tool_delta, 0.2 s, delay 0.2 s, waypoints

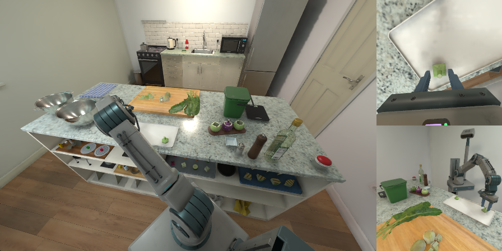R -415 593 605, 1 100 0, 84 -1 -55, 45. Base. Head -45 42. Camera 638, 0 67 74, 100 0 0

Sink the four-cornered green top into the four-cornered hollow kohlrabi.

R500500522500499500500 B500500501 E501500
